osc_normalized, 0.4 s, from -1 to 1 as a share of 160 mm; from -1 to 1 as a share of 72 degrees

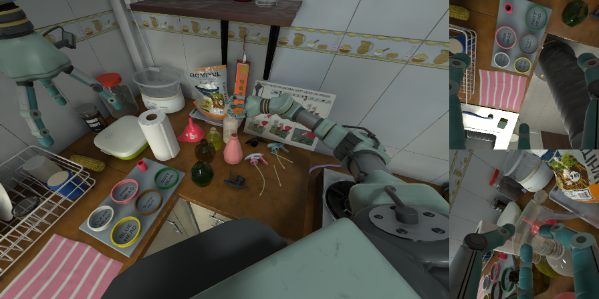R 686 -311 220, 73 61 -30, -18 -26 -95, 31, tips 0 -22 150, 23 18 147, -14 12 147. L 506 147 442, 0 0 -100, 0 -100 0, 142, tips 0 82 147, 71 -41 147, -71 -41 147. Base. Head -23 49. Camera 99 -32 671, 60 -26 -75, -39 -92 0

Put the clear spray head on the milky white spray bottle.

[-0.024, -0.032, -0.001, 0.000, 0.000, 0.000, 0.78, 0.000, 0.000, 0.000, 0.000, 0.000, 0.000, 0.000, 0.000, 0.000, 0.000, 0.000, 0.000, 0.000, 0.000, 0.000, -1.00, 0.000, 0.000, 0.000, 0.000, 0.000, 0.000, 0.000, 0.000, 0.000, 0.000, 0.000, 0.000, 0.000, 0.000]
